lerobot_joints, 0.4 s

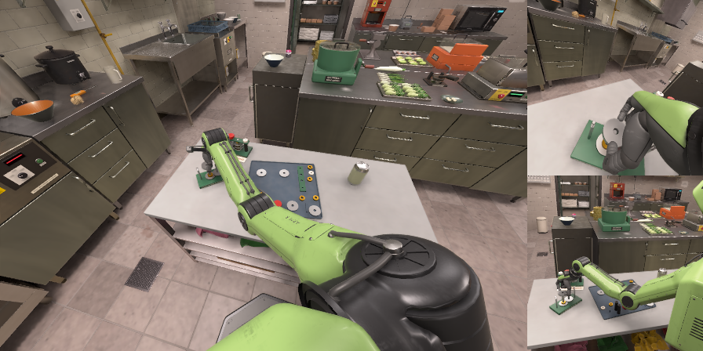R joints 46 -6 63 -74 16, 710 -77 84, -3 23 -97, 99 -15 -7, 26, tips 16 19 107, 16 75 108, 6 45 63, -10 43 56. Torso joints 578. Head -28 49. Camera 119 -37 633, 58 -31 -75, -48 -88 0
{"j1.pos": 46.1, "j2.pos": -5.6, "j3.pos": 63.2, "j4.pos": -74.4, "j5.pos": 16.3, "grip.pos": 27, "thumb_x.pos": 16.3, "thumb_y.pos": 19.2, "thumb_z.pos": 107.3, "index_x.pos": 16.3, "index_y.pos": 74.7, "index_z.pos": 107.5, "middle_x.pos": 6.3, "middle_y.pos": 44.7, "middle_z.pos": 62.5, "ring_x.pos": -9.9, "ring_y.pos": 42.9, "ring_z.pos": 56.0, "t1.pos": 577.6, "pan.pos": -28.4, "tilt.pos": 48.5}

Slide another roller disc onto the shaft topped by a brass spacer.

{"j1.pos": 45.8, "j2.pos": -5.6, "j3.pos": 61.7, "j4.pos": -72.9, "j5.pos": 16.6, "grip.pos": 11, "thumb_x.pos": 16.0, "thumb_y.pos": 32.1, "thumb_z.pos": 103.3, "index_x.pos": 18.2, "index_y.pos": 63.3, "index_z.pos": 103.1, "middle_x.pos": 6.3, "middle_y.pos": 44.7, "middle_z.pos": 62.4, "ring_x.pos": -9.9, "ring_y.pos": 43.0, "ring_z.pos": 56.0, "t1.pos": 577.7, "pan.pos": -28.3, "tilt.pos": 48.5}
